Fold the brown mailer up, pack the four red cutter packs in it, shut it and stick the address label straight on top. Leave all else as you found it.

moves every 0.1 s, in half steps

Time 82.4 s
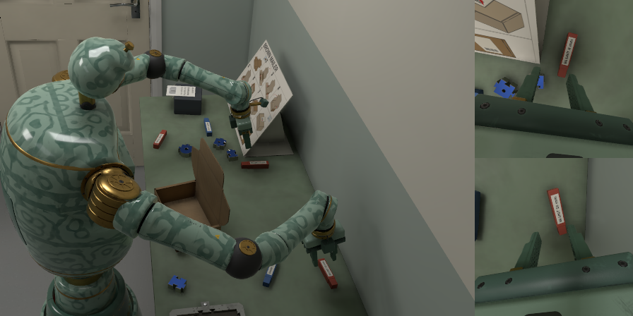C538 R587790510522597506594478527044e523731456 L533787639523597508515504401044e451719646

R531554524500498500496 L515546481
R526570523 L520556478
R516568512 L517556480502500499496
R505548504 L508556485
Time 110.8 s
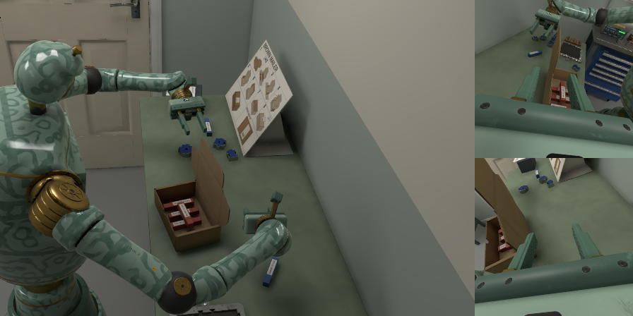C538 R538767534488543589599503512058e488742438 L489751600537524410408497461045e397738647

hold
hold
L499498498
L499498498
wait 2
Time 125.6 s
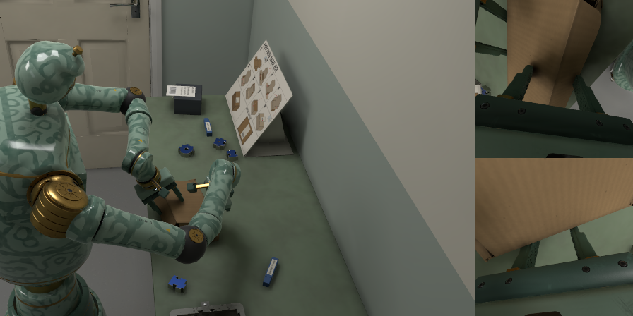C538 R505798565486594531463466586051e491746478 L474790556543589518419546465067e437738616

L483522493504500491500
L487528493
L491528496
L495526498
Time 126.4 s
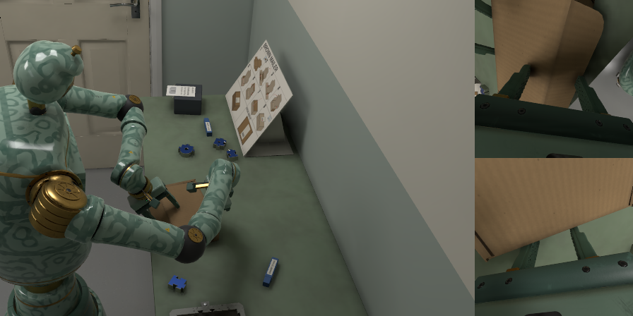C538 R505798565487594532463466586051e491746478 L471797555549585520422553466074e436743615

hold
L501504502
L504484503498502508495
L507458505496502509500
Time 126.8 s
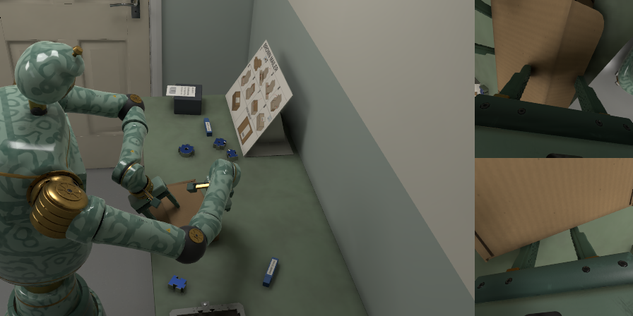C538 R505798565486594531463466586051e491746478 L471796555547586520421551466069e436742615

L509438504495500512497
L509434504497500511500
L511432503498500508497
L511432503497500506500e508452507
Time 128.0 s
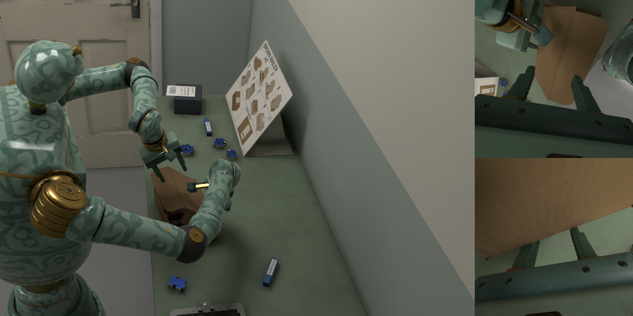C538 R505798565487594531463466586051e491746478 L476759557534593515415537464060e441713619

hold
L495516498499500498503
L489534497499502498506
L486540496
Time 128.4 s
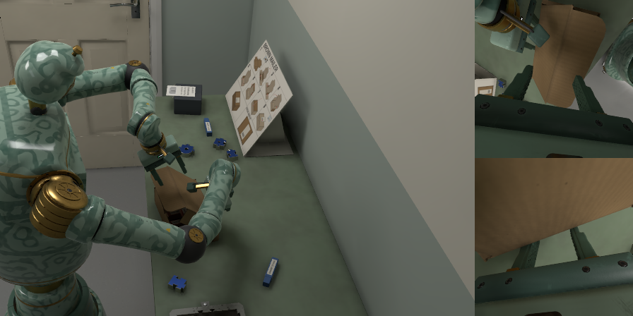C538 R505798565487594531463466586051e491746478 L475763557535593514415538464066e440716619

L486540496
L491536496
L494536497e496536497
L492538498e495538496
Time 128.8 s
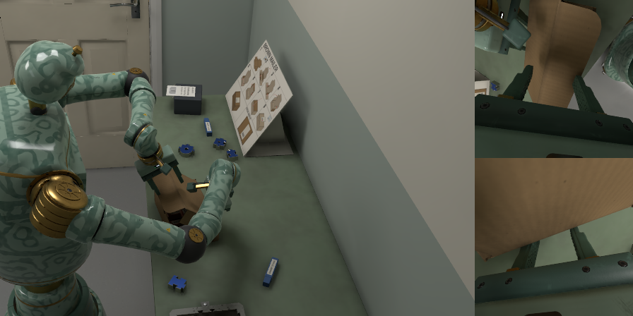C538 R505798565487594531463466586051e491746478 L473771556535593514414538464066e440723619

L491540496e495534496
L494540497e494532497
L497536499e494530497
L502530504e493528499
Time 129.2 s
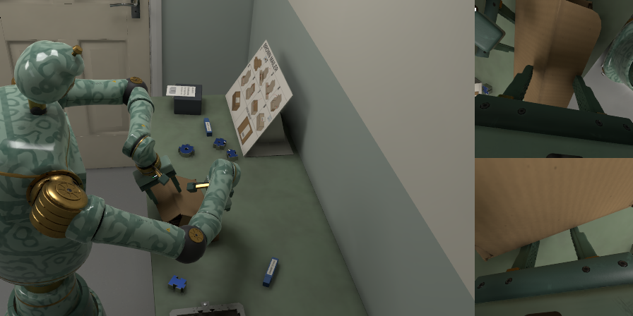C538 R505798565487594531463466586051e491746478 L472780555535593514414537464066e438730618

L507526505e493526499
L512518505e493518499
L514510506e496510500
L518500509e498504501
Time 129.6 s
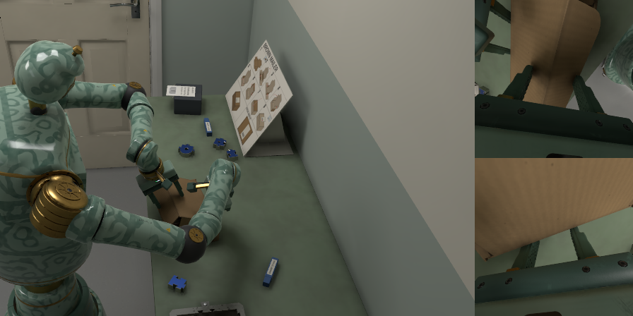C538 R505798565487594532463466586051e491746478 L474784557534593514414537464066e437734618

Re503494501 L520496508502500499491e498502501
L520496508
L514498506
L509500504
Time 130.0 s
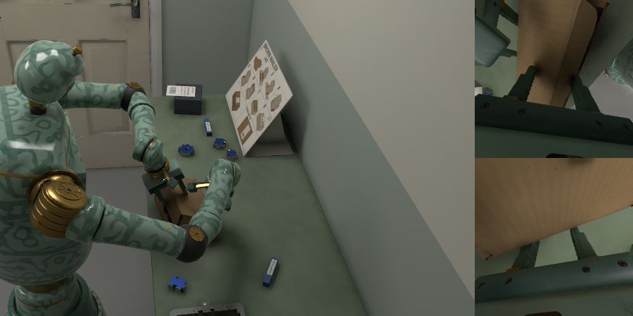C538 R505798565487594532463466586051e492745478 L478784558534593514414537465058e437734618

hold
hold
hold
L503504501500500500494
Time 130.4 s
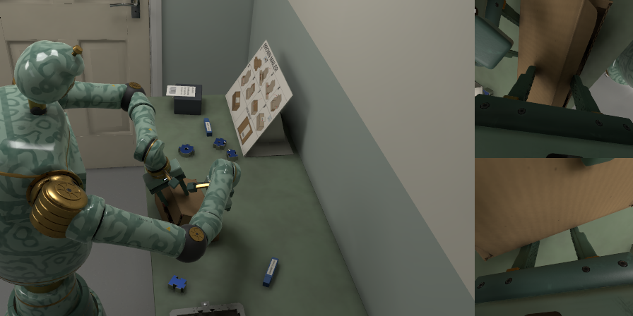C538 R505798565487594532463466586051e492745478 L478784558534593514414537464058e437734619

L504510503
L504518503501500497503
L501526502501500497505
L497516499500500500500
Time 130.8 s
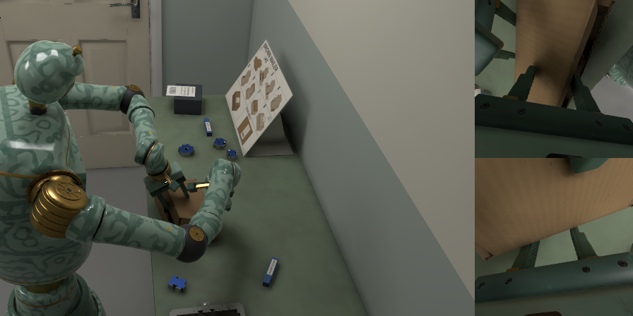C538 R505798565487594532463466586051e492745478 L479788558535593514414538465058e436737618

L494506497500500500504
L487508493502500492500
L483514493506500486503
L479516491507500483500
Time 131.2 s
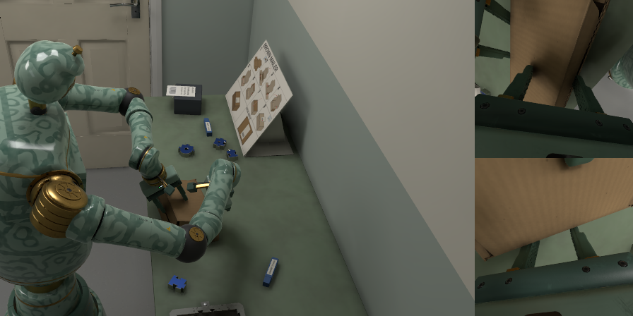C538 R505798565487594531463466586051e492745478 L476790558540590516416543466066e435739618

L479518491508500485506
L482524491504500491500
L487528493
L492528498
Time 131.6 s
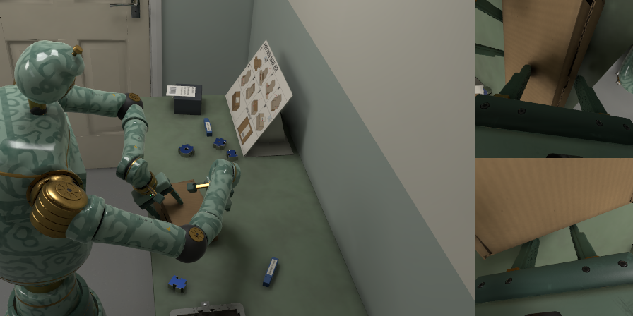C538 R505798565487594531463466586051e492745478 L473795556547586519420550467072e435743616

L495524498
L497518499
L497514499
L498508501
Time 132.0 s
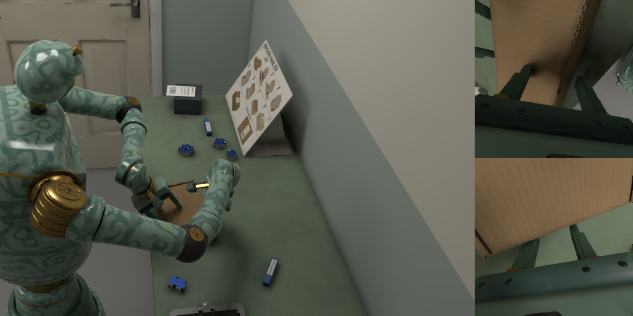C538 R505798565487594531463466586051e492745478 L473799556547586519420551467072e433745616

hold
hold
R505500502 L495482498
R508492502500502500500 L490456498501498502500
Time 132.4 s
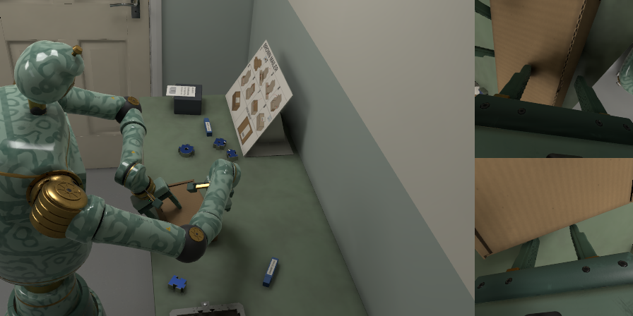C538 R506798565486594531463466586051e492745478 L472797556547586519420551467072e434745616

R508460502 L496426509503498494500
R505428502500502500496 L501412524508500485489
R503414496 L522420550510500476500
R497416490501500497490 L542440571510502472483
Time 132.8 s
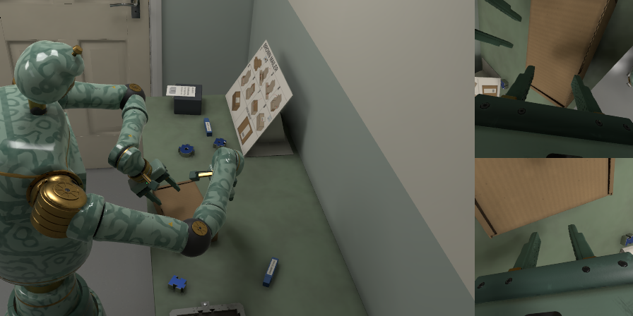C538 R507785565487594532464466587047e495739477 L474781561556580523427561469061e436734620

R489424474501502493500 L543464586508506473500
R477434458502504490488 L536482594507510476496
R469442446503504489500 L530492595507514478500
R467448443503504489487 L527496594507514478496
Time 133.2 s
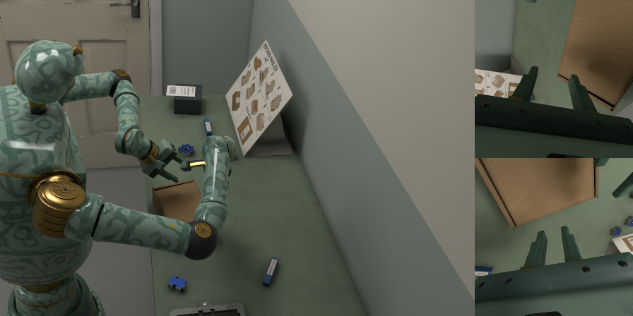C538 R503770556495594534464467587025e498731467 L482776581571567522437574478051e421732637

R467448443502504490500 L527496597506514477500
R466448441502504490488 L527496597505516479496e410470557
R466446441502504487500 L527494597505516479500e415470545
R470450443501502488500 L527494597504514478495e419478534
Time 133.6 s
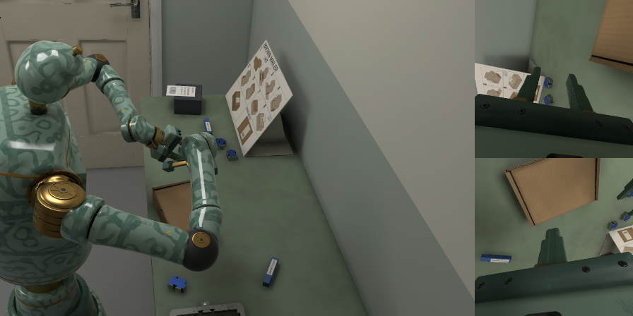C538 R495759543505593536464468588000e498724453 L489775603583553516448584488043e401727649

R481470465 L527496597504514478500e427484525
R493492490500500500500 L526496595505514479496
L527496597503514480500
R500500500 L523496590503514480500
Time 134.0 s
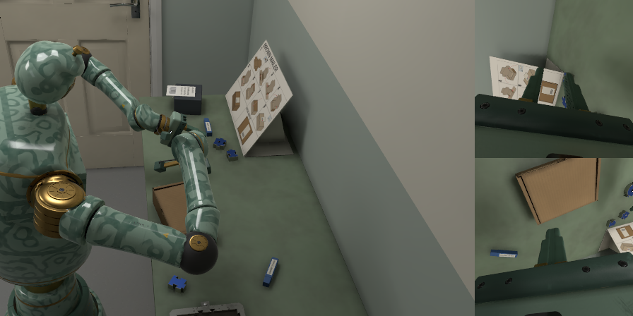C538 R493755539508593536463469588000e498722449 L495774624592539508461592496034e388724654

L511498555502508487500
hold
hold
hold
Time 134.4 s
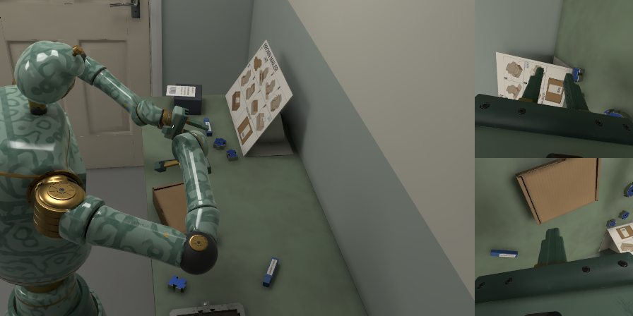C538 R493755539507593536463469588000e498721449 L496774631594534505466594499034e384725654

hold
hold
B500501500
B500506500
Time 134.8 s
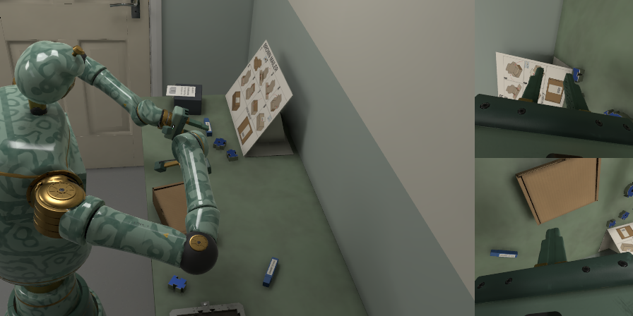C538 R493755539507593536463469588000e498721450 L496774631594534505466594498034e384725654

B499512500
B498518500
B497524500
B497529499
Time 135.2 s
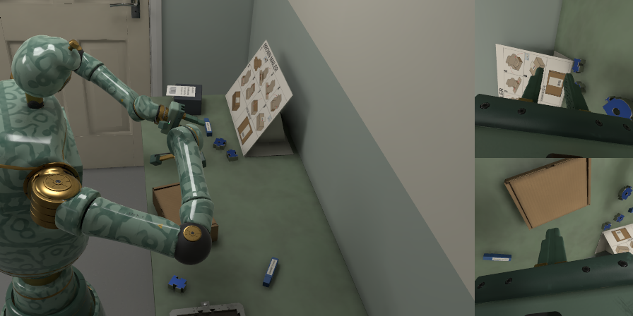C538 R488755547507593536463469588000e494722456 L492774639594534505466594498034e381725661

B497534499
B496539499
B496543500
B496548500
